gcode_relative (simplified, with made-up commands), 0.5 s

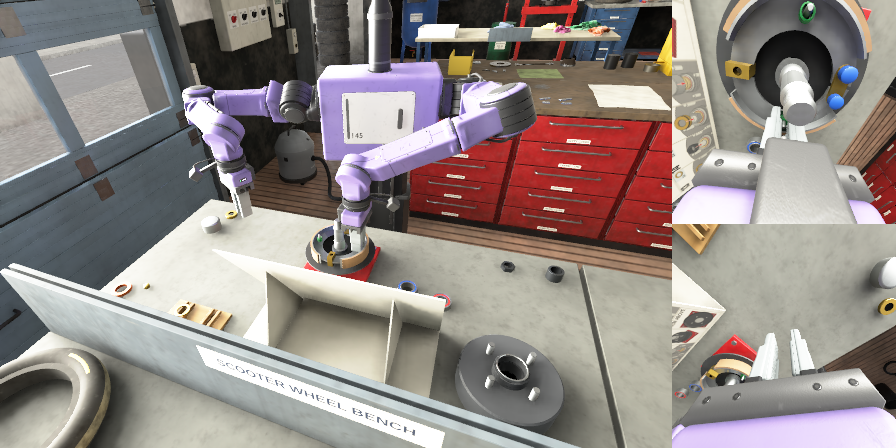R 380 -340 173, 0 0 -100, -68 -73 0, 21. L 398 -36 85, 0 0 -100, -97 23 0, 12. Base. Camera 1104 50 672, -79 -16 -59, -15 99 -7

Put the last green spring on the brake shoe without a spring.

T1 G91 G1 X19.6 Y-37.1 Z-12.2 A0.0 B0.0 C0.0 S36.3
T2 G91 G1 X0.0 Y0.1 Z11.9 A0.0 B0.0 C0.0 S26.8
